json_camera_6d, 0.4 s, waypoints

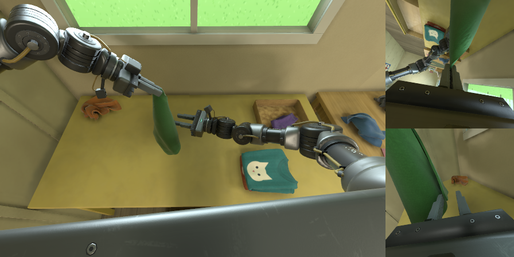R -63 -39 730, -95 -18 24, 29 -81 52, 30. L -109 -116 509, 74 31 60, -15 -79 59, 3. Base. Head -6 57. Camera 1605, 0 -54 -84
{"right": {"position": [-0.063, -0.039, 0.730], "rotation": [-0.100, -0.563, -0.820, 0.288, -0.806, 0.518], "gripper": 0.030}, "left": {"position": [-0.109, -0.116, 0.509], "rotation": [-0.656, 0.526, 0.542, -0.150, -0.794, 0.589], "gripper": 0.003}, "base": [0.000, 0.000, 0.000], "head": [-0.100, 1.001]}

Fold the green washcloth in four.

{"right": {"position": [-0.071, -0.041, 0.732], "rotation": [-0.101, -0.563, -0.820, 0.289, -0.806, 0.517], "gripper": 0.030}, "left": {"position": [-0.109, -0.116, 0.509], "rotation": [-0.656, 0.524, 0.543, -0.149, -0.795, 0.588], "gripper": 0.002}, "base": [0.000, 0.000, 0.000], "head": [-0.098, 1.000]}
